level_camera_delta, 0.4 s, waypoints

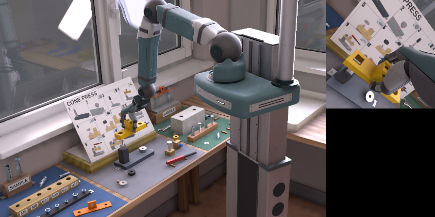R -195 902 1905, 2 100 1, -75 0 66, 34, tips 15 21 124, 24 70 126, 7 70 125. Base. Camera 1070, -2 39 92, 100 5 0

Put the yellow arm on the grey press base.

R506512503499498501485t503532490i498482495m499485495 B500500500
